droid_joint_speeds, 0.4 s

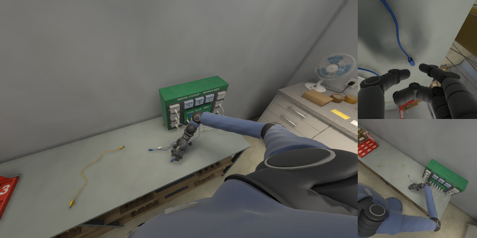R joints 29 52 -54 106 -69 4 -42, 517 -166 61, -23 63 -74, -93 8 35, 0, tips 0 -28 170, 15 13 178, -15 -25 119. Torso joints 931. Base. Head -24 47. Camera 128 -40 926, 62 -27 -73, -40 -92 0

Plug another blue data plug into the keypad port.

[-0.02, -0.08, -0.05, -0.11, 0.02, -0.04, -0.06, 1.00, 0.000, 0.000, 0.000, 0.000, 0.000, 0.000, 0.000, 0.000, 0.000, 0.000, 0.000, 0.000, 0.000, 0.00, 0.00]
